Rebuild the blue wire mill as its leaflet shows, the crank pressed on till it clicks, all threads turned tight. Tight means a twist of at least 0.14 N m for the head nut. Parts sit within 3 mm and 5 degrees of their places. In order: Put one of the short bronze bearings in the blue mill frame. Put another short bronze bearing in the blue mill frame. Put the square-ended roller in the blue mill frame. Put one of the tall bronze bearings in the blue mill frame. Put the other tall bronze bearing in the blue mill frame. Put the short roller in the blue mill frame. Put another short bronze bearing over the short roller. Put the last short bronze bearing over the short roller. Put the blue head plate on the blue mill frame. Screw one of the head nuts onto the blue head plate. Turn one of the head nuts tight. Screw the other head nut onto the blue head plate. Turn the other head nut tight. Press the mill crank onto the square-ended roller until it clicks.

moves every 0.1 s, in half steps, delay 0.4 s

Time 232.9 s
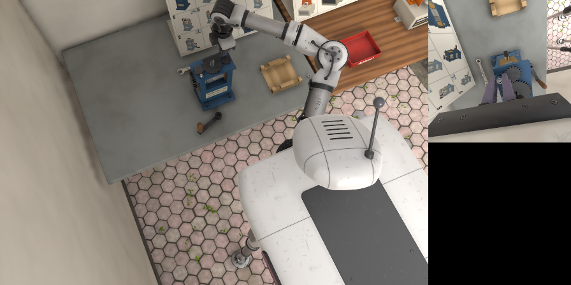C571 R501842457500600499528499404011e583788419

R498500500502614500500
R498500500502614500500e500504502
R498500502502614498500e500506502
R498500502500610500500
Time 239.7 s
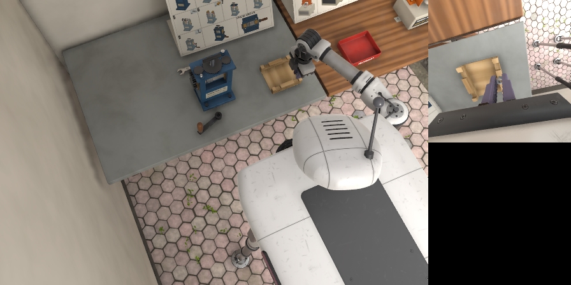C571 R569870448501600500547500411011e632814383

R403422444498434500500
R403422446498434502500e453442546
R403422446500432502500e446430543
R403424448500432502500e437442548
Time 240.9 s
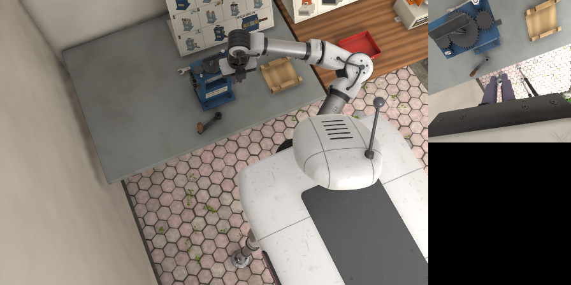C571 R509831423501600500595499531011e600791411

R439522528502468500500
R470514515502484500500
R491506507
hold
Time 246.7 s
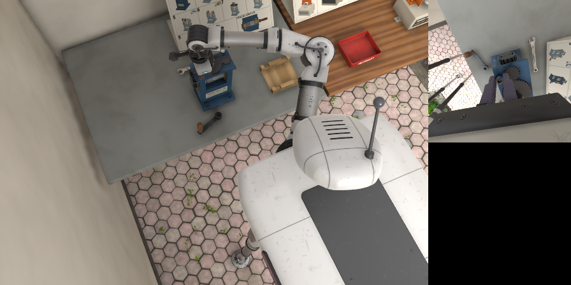C571 R481841433499600500470500595021e572785421

hold
R500500500500452500500
R500500500500402500500e501538514
R500502500500378502500
R502502500500376500500
R502500500500376500500
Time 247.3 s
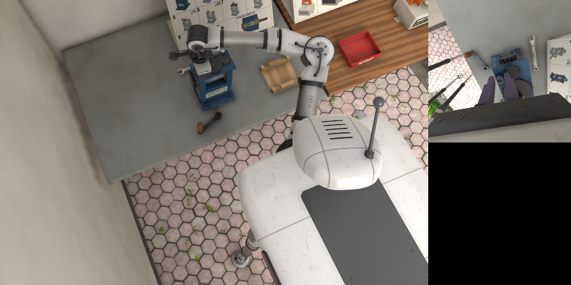C571 R482841433500600500467500595020e572786421

R500500500500376500500
R500500502500376500500
R500500500500376500500
R500500500500376500500e498504502
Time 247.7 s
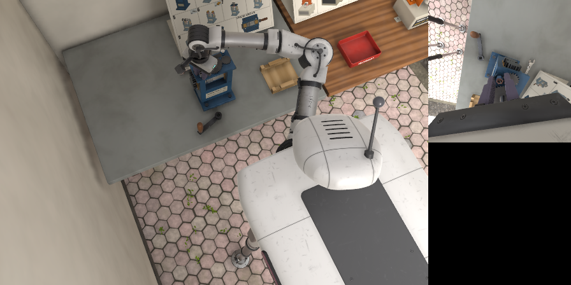C571 R482841433500600500408500538020e572794424

R500502500500376500500
R500500500500376500500e500498500
R500500500498376500500e500494498
R500500500500376500500
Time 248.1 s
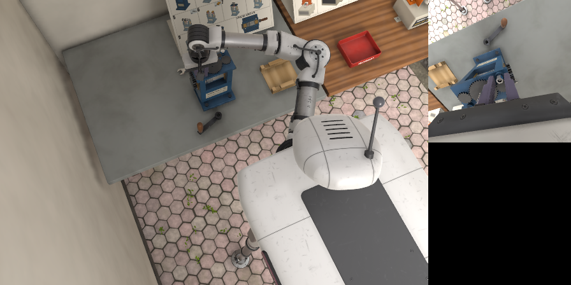C571 R482841433500600500407500464020e571798425

R500500500500376500500e498498500
R500500498498374500500e502494498
R500500500498376500500
R500500500498376502500e500500500
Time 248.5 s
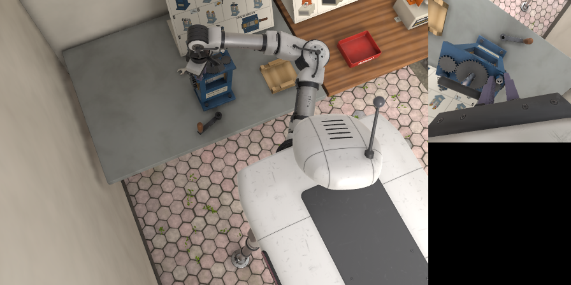C571 R482841433500600499468500405020e571797425

R500500500500376502500e504496498
R502500500500376500500
R500500500500376500500e502502500
R500500502500376500500e502494498
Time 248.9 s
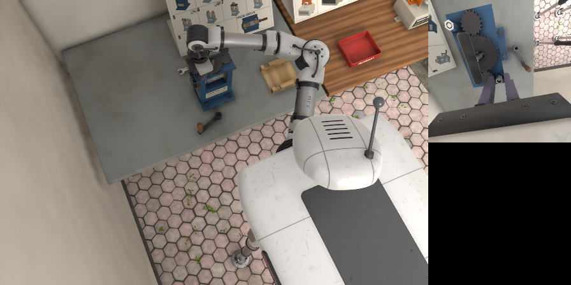C571 R482841433501600500552499415020e571798425

R500500500500376500500
R500500498498376500500e502500500
R500500500498384500479e502494498
R500498502500424500500
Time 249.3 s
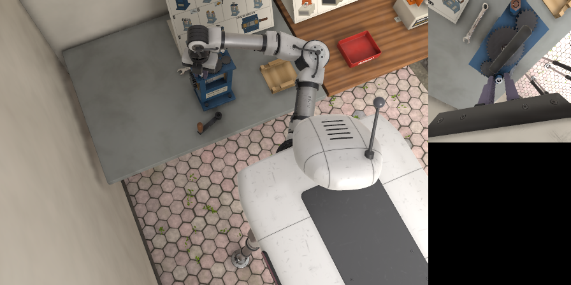C571 R482841433500600500599500485020e571798425

R500500500
R500500500500494500500
hold
hold
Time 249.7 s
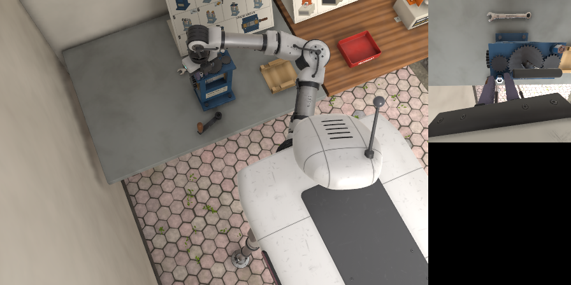C571 R482841433500600500576500565020e571797425

hold
hold
R500502500500550500500
R500502500500598500500
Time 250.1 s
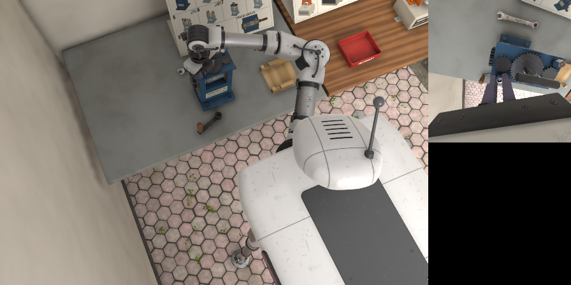C571 R482841433500600500566500575011e571797425

R500502500500622500500
R500502500500624498500
R502502500500624498500
R502502500500624500500e502458484
R502502500500624498500e501478492
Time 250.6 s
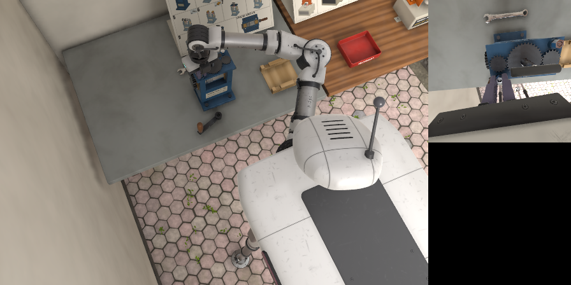C571 R482841433500600500595500530011e571794424

R502502500500626498500e498492498
R502502500500626498500e498498500
R502502500500624498500e498500500
R502502498500624498500e498494498
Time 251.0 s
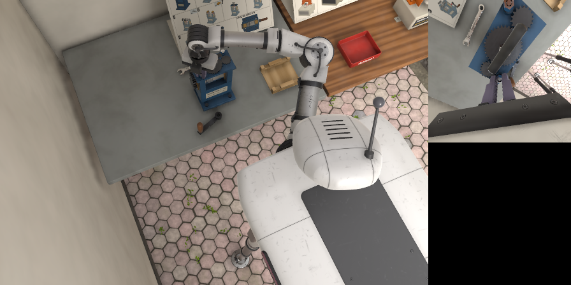C571 R482841433500600500584500446011e572787422

R502502498500624498500e498504502
R502502498500624498500
R502502498498624498500e498508504
R502502498498624498500e500502502
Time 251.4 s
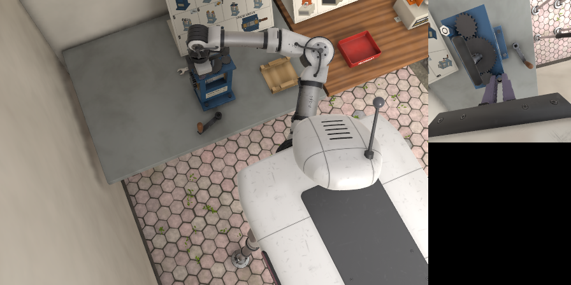C571 R482841433500600500523500403011e572787422

R502502498500624498500e498508504
R502502498500626498500e500500500
R502502498498626498500e500508502
R502502498500624498500e500504502
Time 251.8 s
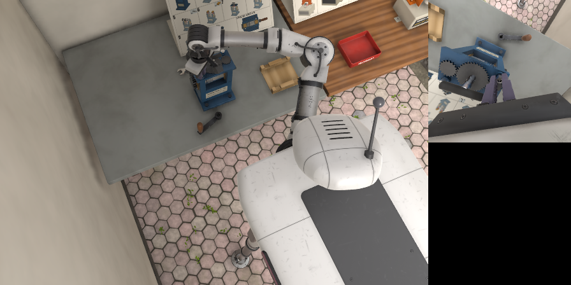C571 R482841433499600500432499427011e572787422

R502502498500624498500e500500500
R502502498500624498500e500504502
R502502498500624498500
R502502498500624498500
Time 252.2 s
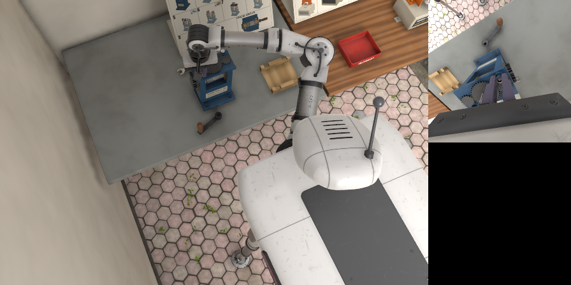C571 R482841434499600500400499495011e572787422

R502502498500616498510
R502502498500576500509
R502502498500532500500
hold
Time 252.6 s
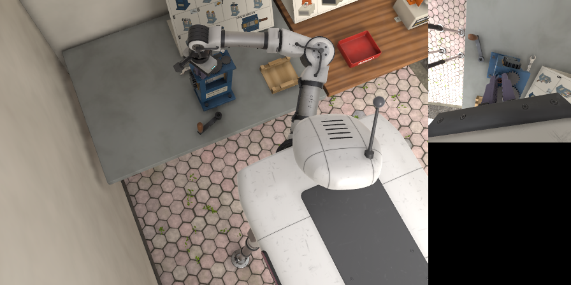C571 R482841433499600500432499573011e572787422

hold
hold
hold
hold
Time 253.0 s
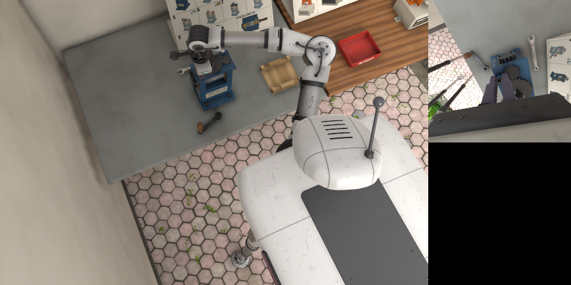C571 R482841433499600500471500596021e572782419

R498500502498450500500
R498500502498402500500e496540518
R498500500500378500500
R500500500500376500500
R500500498500376500500
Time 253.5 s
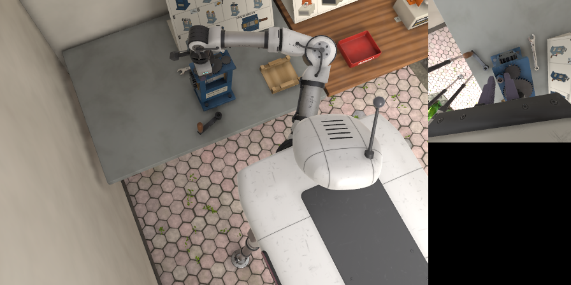C571 R482841433499600500461500592020e572783420

R500500500500376502500
R500500500500376502500
R500500500500376500500e495538512
R498500500500376500500
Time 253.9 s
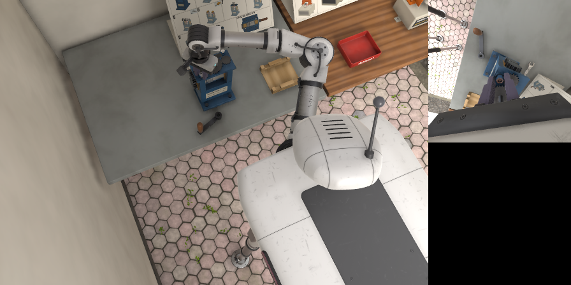C571 R482841433500600499405500530020e572791423

R500502500500376500500e498512504
R500500500500376500500e498496500
R500500500500376500500
R500500500500376500500e498498500
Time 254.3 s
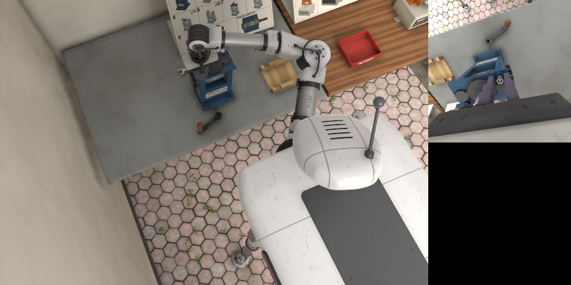C571 R482841433500600499411500455020e571796425

R500502500498376502500e502494498
R500498498498376502500
R500500500500376500500e502496498
R500500500500376500500e500494498
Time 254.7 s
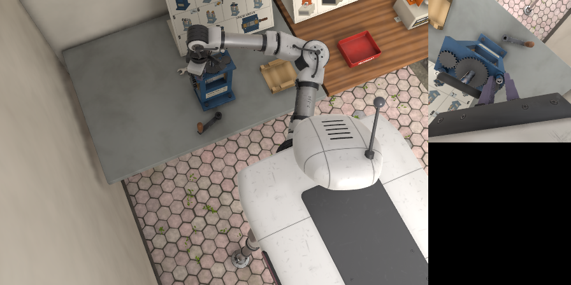C571 R482841433500600499477500403020e571798426

R500500500500376500500
R500500500498376502500e502502500
R500502500500376500500e502494498
R502500500500376500500
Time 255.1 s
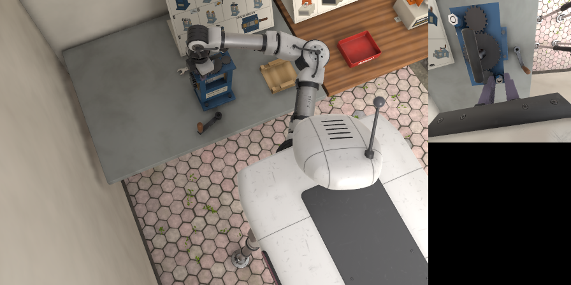C571 R482841433501600500568499427020e571797425

R500500500500376500500e500500500
R500500502498376500500e504496498
R500498500500384500479
R500500500500424500500
